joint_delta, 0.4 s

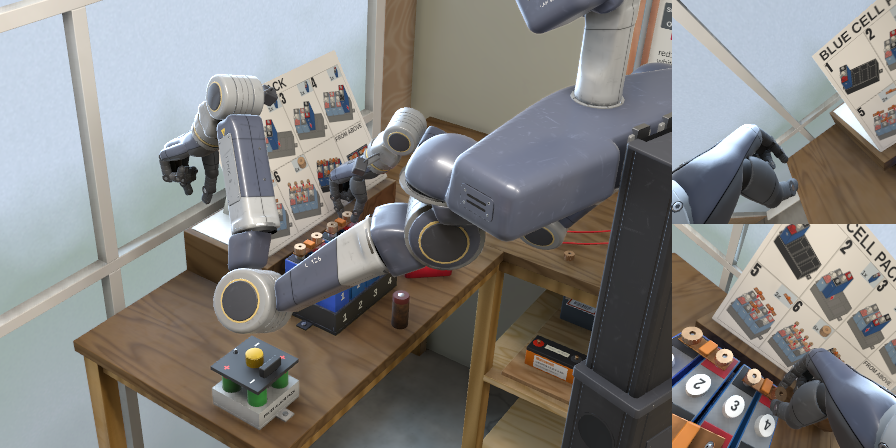R joints 1 41 -35 80 12 -79 18, 582 -12 145, 0 0 -100, 96 29 0, 7, tips 17 31 125, 15 61 126, 7 45 69, -10 42 61, -21 41 56. L joints 45 63 -38 96 33 -105 24, 546 334 324, 0 0 -100, -97 -26 0, 14, tips 15 -26 125, 15 -67 125, 6 -44 74, -10 -40 66, -22 -39 59. Torso joints 632. Base. Camera -666 954 1085, 68 -51 -52, -60 -80 1

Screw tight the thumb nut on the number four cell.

R499500500500500500501506t493497500i508503500m500500499r500500500l500500500 Lt500500500i500500500m500500500r500500500l500500499 B500500500
